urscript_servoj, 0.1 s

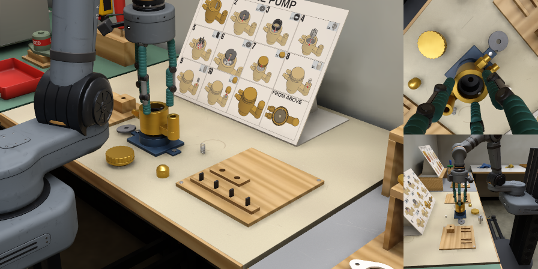R joints -5 -19 6 117 -18 67 8, 471 124 99, 0 0 -100, 5 100 0, 53. Torso joints 631. Camera -300 -847 633, 61 65 -44, 73 -69 -1
servoj([-0.0805, -0.3331, 0.0963, 2.0450, -0.3215, 1.1734, 0.1385])
rq_move(150)
set_torso([0.631])

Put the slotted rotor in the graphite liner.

servoj([-0.0796, -0.3329, 0.0555, 2.0721, -0.3123, 1.1507, 0.1611])
